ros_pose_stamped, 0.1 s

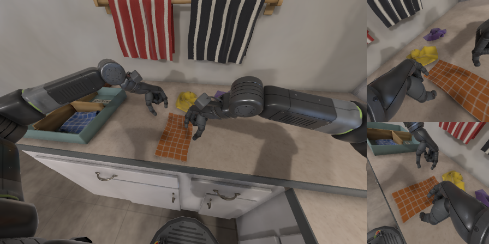R 392 29 97, -19 28 -94, 84 54 -1, 31, tips 15 15 124, 15 79 125, 6 43 74, -10 40 66, -22 39 60. L 501 173 97, -14 -27 -95, -86 51 -2, 32, tips 15 -14 124, 15 -79 126, 6 -43 74, -10 -41 66, -22 -39 60. Base. Head 8 42. Camera 92 13 429, 71 10 -69, 14 -99 0
right_pose: {position: {x: 0.3916, y: 0.0291, z: 0.0965}, orientation: {x: -0.471, y: -0.866, z: -0.078, w: 0.150}}
right_gripper: {position: 0.0313}
right_thumb: {thumb_x: 0.0147, thumb_y: 0.0148, thumb_z: 0.1241}
right_index: {index_x: 0.0149, index_y: 0.0790, index_z: 0.1251}
right_middle: {middle_x: 0.0058, middle_y: 0.0432, middle_z: 0.0740}
right_ring: {ring_x: -0.0102, ring_y: 0.0405, ring_z: 0.0656}
right_little: {little_x: -0.0217, little_y: 0.0387, little_z: 0.0597}
left_pose: {position: {x: 0.5010, y: 0.1732, z: 0.0972}, orientation: {x: 0.490, y: -0.858, z: 0.085, w: 0.128}}
left_gripper: {position: 0.0318}
left_thumb: {thumb_x: 0.0153, thumb_y: -0.0143, thumb_z: 0.1243}
left_index: {index_x: 0.0150, index_y: -0.0788, index_z: 0.1256}
left_middle: {middle_x: 0.0061, middle_y: -0.0434, middle_z: 0.0743}
left_ring: {ring_x: -0.0097, ring_y: -0.0405, ring_z: 0.0658}
left_little: {little_x: -0.0217, little_y: -0.0388, little_z: 0.0597}
base: {forward: 0.0000, left: 0.0000, turn_left: 0.000}
head: {pan: 0.139, tilt: 0.732}

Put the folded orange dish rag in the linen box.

right_pose: {position: {x: 0.4024, y: 0.0237, z: 0.0963}, orientation: {x: -0.526, y: -0.829, z: -0.102, w: 0.161}}
right_gripper: {position: 0.0312}
right_thumb: {thumb_x: 0.0148, thumb_y: 0.0145, thumb_z: 0.1241}
right_index: {index_x: 0.0148, index_y: 0.0792, index_z: 0.1251}
right_middle: {middle_x: 0.0058, middle_y: 0.0431, middle_z: 0.0740}
right_ring: {ring_x: -0.0103, ring_y: 0.0406, ring_z: 0.0653}
right_little: {little_x: -0.0211, little_y: 0.0387, little_z: 0.0591}
left_pose: {position: {x: 0.4893, y: 0.1736, z: 0.0965}, orientation: {x: 0.546, y: -0.821, z: 0.096, w: 0.139}}
left_thumb: {thumb_x: 0.0155, thumb_y: -0.0137, thumb_z: 0.1243}
left_index: {index_x: 0.0150, index_y: -0.0790, index_z: 0.1256}
left_middle: {middle_x: 0.0063, middle_y: -0.0430, middle_z: 0.0737}
left_ring: {ring_x: -0.0097, ring_y: -0.0406, ring_z: 0.0657}
left_little: {little_x: -0.0215, little_y: -0.0387, little_z: 0.0597}
base: {forward: 0.0000, left: 0.0001, turn_left: 0.000}
